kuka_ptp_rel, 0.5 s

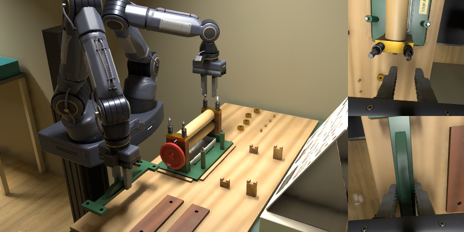R joints -28 29 -59 115 10 40 58, 377 -339 85, 0 0 -100, 100 -1 0, 26. L joints -75 63 -96 106 45 77 59, 403 135 196, 0 0 -100, -100 0 0, 27. Torso joints 552. Base. Camera 995 -989 691, -50 76 -42, 84 54 -5

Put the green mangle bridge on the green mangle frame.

R: PTP_REL {A1 -26.96, A2 -11.74, A3 -14.53, A4 -7.50, A5 -12.98, A6 20.85, A7 16.74}
R: GRIP(12.1)
L: PTP_REL {A1 16.15, A2 -2.02, A3 5.49, A4 -2.83, A5 1.05, A6 -6.50, A7 -9.83}
L: GRIP(37.4)
